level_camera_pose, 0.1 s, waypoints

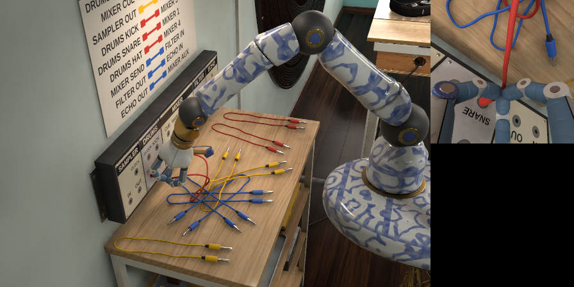R -176 800 1022, -38 91 15, -23 6 -97, 0, tips 0 -10 132, 7 5 132, -5 4 134. Base. Camera 896, -3 56 83, 100 5 0
R456700506462591515477506403000t500500500i500500500m500500500 B500500500

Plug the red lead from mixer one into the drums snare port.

R453700507462591514476506403000t500507496i492494494m509493492 B501500500
